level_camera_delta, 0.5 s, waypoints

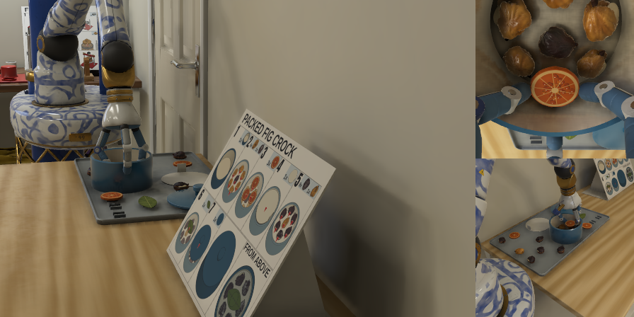R -251 480 1738, 8 97 -25, 97 -13 -21, 53, tips 0 -35 147, 31 18 147, -29 16 146. Base. Camera 1341, 0 25 97, 100 -1 0

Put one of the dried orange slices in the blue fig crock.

R500509500500500500501t500499500i501500500m500500500 B500500500
